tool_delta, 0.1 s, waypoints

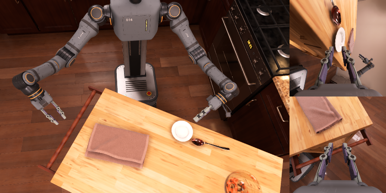R -384 906 324, 44 78 -44, -71 1 -70, 30. L 315 984 360, -72 45 -53, -37 -89 -26, 25. Camera 1948, 3 90 44, 100 -3 0

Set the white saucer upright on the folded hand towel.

R501499500 L500496511499500499500
